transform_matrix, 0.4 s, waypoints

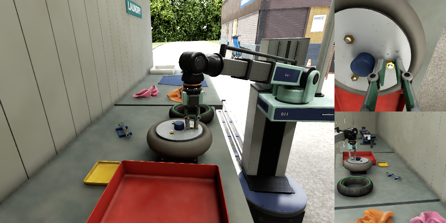R 480 -544 124, 0 0 -100, -15 99 0, 19. Base. Camera 1134 -547 429, -93 -13 -36, -12 99 -3
matrix: -0.989 -0.147 -0.002 0.480 -0.147 0.989 0.003 -0.544 0.002 0.003 -1.000 0.124; gripper: 0.019
base: 0.000 0.000 0.000

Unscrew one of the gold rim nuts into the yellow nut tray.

matrix: -0.992 -0.124 0.004 0.480 -0.124 0.992 -0.003 -0.544 -0.004 -0.003 -1.000 0.124; gripper: 0.000
